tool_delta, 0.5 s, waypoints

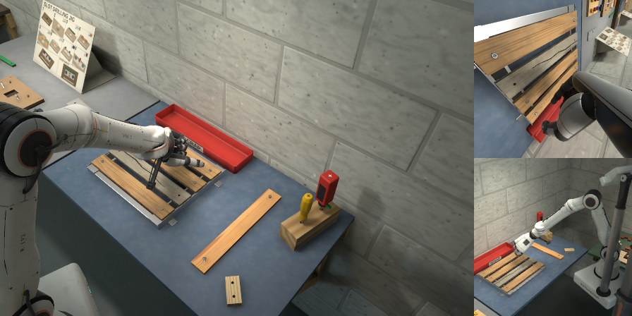R -130 900 879, 69 64 33, -66 38 65, 31, tips 22 30 176, 22 103 178, 9 62 105, -14 57 94, -30 55 85. Base. Camera 1875, 2 71 71, 100 -2 0

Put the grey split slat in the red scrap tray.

R521565459512544572499t500500500i500500500m500500500r500500501l501500500 B500500500
